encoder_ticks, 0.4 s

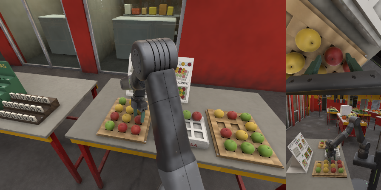R joints -57 44 78 6 68 77, 371 398 35, -17 -9 -98, -37 -92 15, 67. Torso joints 439. Base. Camera -96 52 626, 67 45 -59, 56 -83 0
1401,2550,2932,2116,2824,2919,67,439,0,0,2048

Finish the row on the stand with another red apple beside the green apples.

1410,2577,2913,2136,2852,2897,67,439,0,0,2048
